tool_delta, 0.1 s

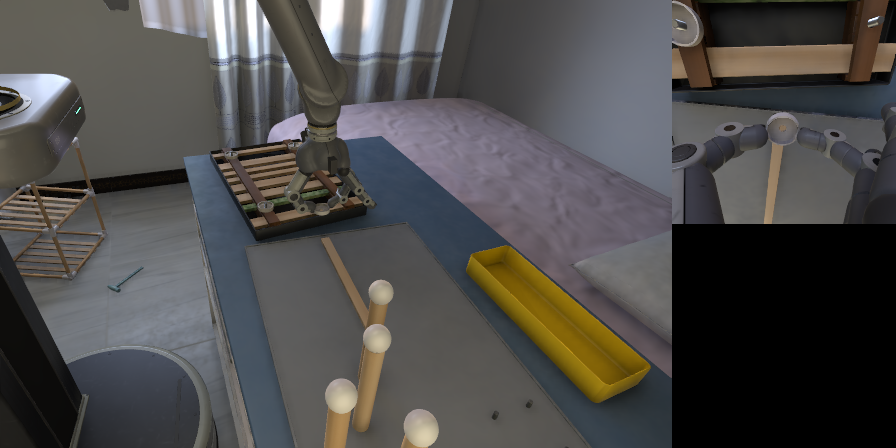R 4 505 781, 5 100 2, 92 -5 39, 30, tips 0 -29 158, 30 111 168, 0 24 160, -30 111 168. Base. Camera 1366, 4 57 82, 100 -7 0

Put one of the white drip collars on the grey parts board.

R458466508500500504485t500502499i500501499m500497498r500506495 B500500500
